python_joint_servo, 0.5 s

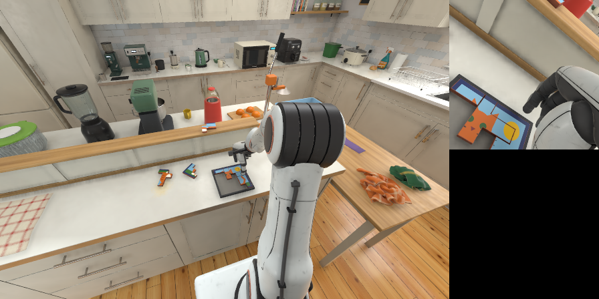R joints 20 17 117 35 19 -60, 616 -139 55, -5 0 -100, 100 -1 -5, 56, tips 22 13 177, 22 119 178, 8 62 106, -14 57 94, -30 55 85. Torso joints 582. Base. Head -17 41. Camera 22 130 742, 72 -22 -66, -30 -95 0
arm.servo_j([0.349, 0.304, 2.045, 0.615, 0.335, -1.051])
arm.gripper.move(0.056)
arm.move_thumb(0.022, 0.013, 0.177)
arm.move_index(0.022, 0.119, 0.178)
arm.move_middle(0.008, 0.062, 0.106)
arm.move_ring(-0.014, 0.057, 0.094)
arm.move_little(-0.030, 0.055, 0.085)
torso.move(0.582)
base.move(0.000, 0.000, 0.000)
head.move(-0.302, 0.720)

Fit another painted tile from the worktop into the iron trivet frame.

arm.servo_j([0.238, 0.297, 2.023, 0.684, 0.422, -1.259])
arm.gripper.move(0.049)
arm.move_thumb(0.022, 0.016, 0.177)
arm.move_index(0.022, 0.117, 0.178)
arm.move_middle(0.009, 0.062, 0.106)
head.move(-0.303, 0.719)
